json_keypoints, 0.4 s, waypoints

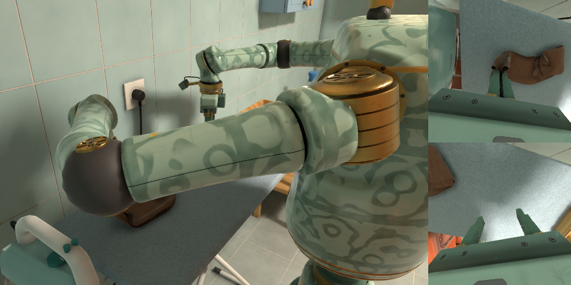R 450 -167 1010, 0 -1 -100, 35 -94 1, 70. L 510 205 966, -1 -11 -99, -13 -99 11, 4. Base. Camera 41 662 1416, 38 -81 -44, -90 -44 3
{"right": {"points": [450.0, -165.9, 1129.5, 434.4, -124.9, 1009.1, 466.2, -209.2, 1010.0]}, "left": {"points": [511.3, 218.1, 1085.1, 508.7, 193.4, 967.1, 511.9, 216.8, 964.6]}, "base": [0.0, 0.0, 0.000]}

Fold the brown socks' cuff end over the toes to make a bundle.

{"right": {"points": [450.3, -166.2, 1129.1, 434.6, -125.1, 1008.7, 466.5, -209.4, 1009.5]}, "left": {"points": [503.3, 144.7, 1125.7, 502.0, 124.5, 1007.0, 501.3, 144.9, 1005.3]}, "base": [0.0, 0.1, 0.000]}
